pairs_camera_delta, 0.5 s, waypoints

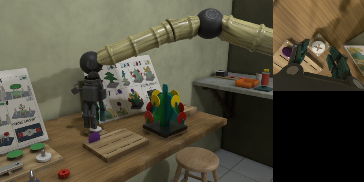R -166 118 947, 2 97 25, 30 -24 92, 66. Camera 411, -2 -97 -25

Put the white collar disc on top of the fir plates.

position x=+0 y=+24 z=+5 rotation rx=+0.1 ry=-0.5 rz=-0.1
